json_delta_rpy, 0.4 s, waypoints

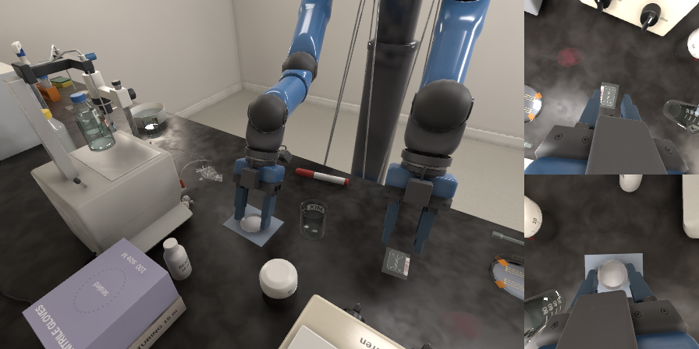R 781 21 21, 43 6 -90, 15 -99 0, 54. L 709 299 66, 38 7 -92, 17 -99 0, 38. Camera 1088 324 461, -60 -52 -60, -61 79 -7

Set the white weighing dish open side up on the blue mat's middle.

{"right": {"position": {"x": 0.2, "y": 0.1, "z": -0.5}, "rotation": {"roll": 0.0, "pitch": 0.1, "yaw": 0.0}, "grip": 0.72}, "left": {"position": {"x": 0.0, "y": 0.0, "z": -0.1}}}
